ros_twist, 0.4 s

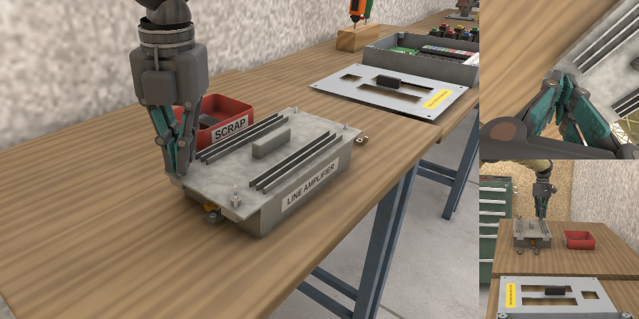R 764 -85 90, 0 0 -100, -95 -32 0, 3. Camera 466 253 352, 44 -73 -52, -86 -51 -1

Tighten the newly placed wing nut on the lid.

twist: {linear: {x: 0.001, y: 0.001, z: 0.008}, angular: {x: 0.00, y: 0.00, z: 1.44}}
gripper: {position: 0.038}
